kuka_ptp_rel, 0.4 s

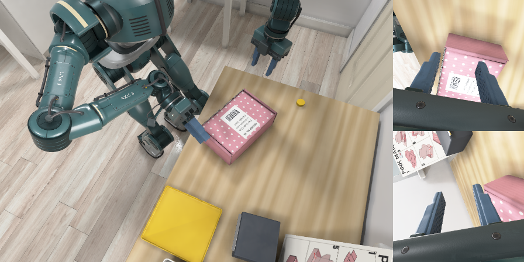R joints 94 49 -114 136 11 -85 15, 482 -175 165, 91 -5 -42, -42 2 -91, 40. L joints 99 42 -93 100 104 -85 -36, 461 142 180, -2 -16 -99, 100 -7 -1, 50. Torso joints 298. Base. Camera 723 -426 865, -34 32 -88, 74 67 -4

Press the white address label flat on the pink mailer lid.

END
